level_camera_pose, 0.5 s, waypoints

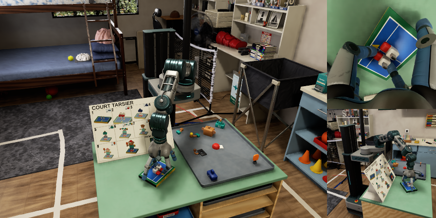R -18 804 899, 0 100 0, -68 0 74, 33, tips 0 -26 157, 98 0 156, 0 27 157, -98 0 155. Base. Camera 839, 0 47 88, 100 0 0
R495701475500600500432500574033t500500500i500500500m500500500r500500500 B500500500

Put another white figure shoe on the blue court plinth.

R496694475499600497431502572052t500491500i518500489m500509500r483500490
